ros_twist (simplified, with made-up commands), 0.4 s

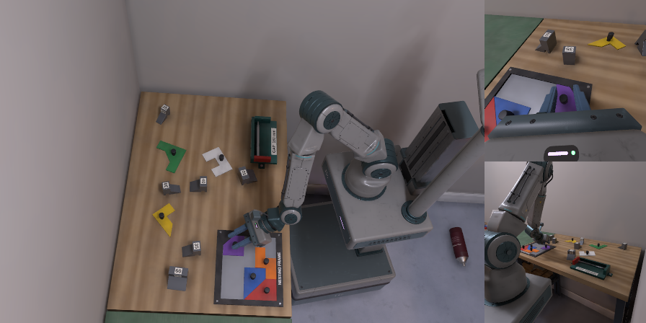R 566 147 50, 78 9 -62, 12 -99 1, 31. Base. Camera 767 687 1581, -16 -47 -87, -98 19 8

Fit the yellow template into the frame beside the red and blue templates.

twist: {linear: {x: 0.124, y: -0.061, z: 0.056}, angular: {x: -0.01, y: -0.04, z: -0.65}}
gripper: {position: 0.034}
cmd_vel: {linear: {x: 0.000, y: 0.000}, angular: {z: 0.000}}
